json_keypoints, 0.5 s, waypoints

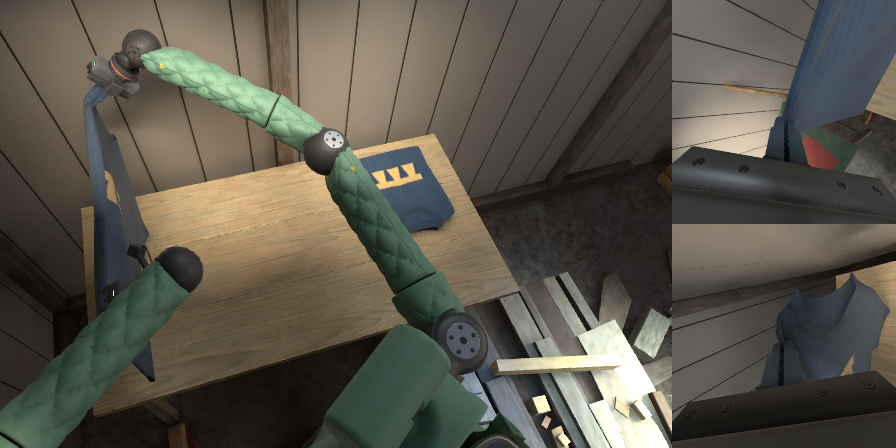R 1115 -27 508, 37 69 -62, -30 -55 -78, 4. L 579 260 508, 37 69 -62, -29 -55 -78, 3. Base. Camera 65 222 1430, 34 -41 -85, -71 -70 5
{"right": {"points": [1071.2, -109.4, 582.8, 1118.9, -20.1, 517.3, 1111.9, -33.1, 498.8]}, "left": {"points": [534.5, 177.7, 583.4, 575.4, 253.9, 499.4, 582.1, 266.7, 517.5]}, "base": [0.0, 0.0, 0.000]}

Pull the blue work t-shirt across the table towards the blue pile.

{"right": {"points": [1072.7, -106.1, 600.3, 1122.0, -14.2, 540.2, 1116.6, -24.4, 523.5]}, "left": {"points": [535.3, 180.0, 599.8, 579.2, 262.0, 523.4, 584.5, 272.1, 539.8]}}
